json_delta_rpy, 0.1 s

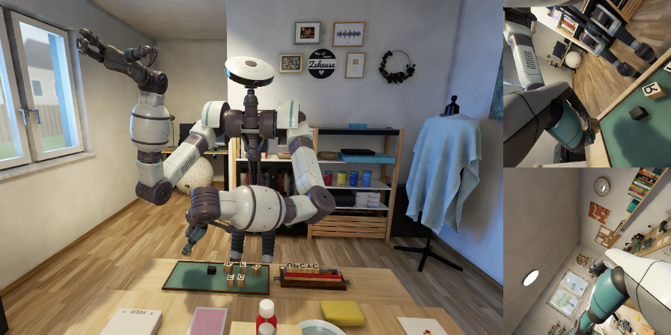R 705 -224 709, 75 64 16, 63 -77 12, 119, tips 21 -14 152, 30 130 154, 6 130 155. L 610 -104 85, 8 -47 -88, 97 25 -5, 10, tips 21 -37 153, 24 -79 155, 9 -54 81. Base. Camera 1339 273 546, -95 -20 -22, -21 98 1

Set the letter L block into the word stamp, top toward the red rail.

{"left": {"position": {"x": -1.9, "y": 19.6, "z": 0.5}, "rotation": {"roll": 0.1, "pitch": 0.0, "yaw": 7.9}, "grip": 0.00, "middle": {"middle_x": 0.0, "middle_y": -1.0, "middle_z": -0.3}}}
